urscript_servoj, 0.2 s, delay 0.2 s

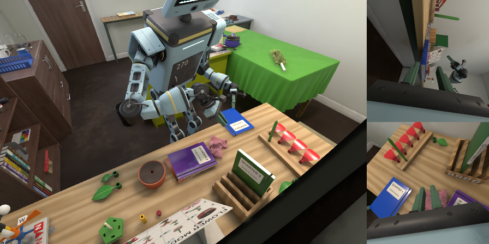R joints 75 50 -62 124 43 -71 -136, 518 -174 203, 59 25 -77, 40 -92 1, 14. L joints 0 11 9 96 109 -64 158, 364 198 21, 57 -82 -3, -8 -9 99, 43. Torso joints 447. Base. Camera 819 -727 796, -53 49 -69, 71 71 -4
servoj([1.3035, 0.8792, -1.0776, 2.1604, 0.7431, -1.2426, -2.3745]) # right
rq_move(223) # right
servoj([0.0054, 0.1903, 0.1628, 1.6696, 1.8999, -1.1159, 2.7631]) # left
rq_move(154) # left
set_torso([0.447])
set_base([0.000, 0.000, 0.0000])

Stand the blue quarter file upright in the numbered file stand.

servoj([0.0590, 0.1982, 0.1438, 1.5219, 1.9709, -1.1980, 2.7822]) # left
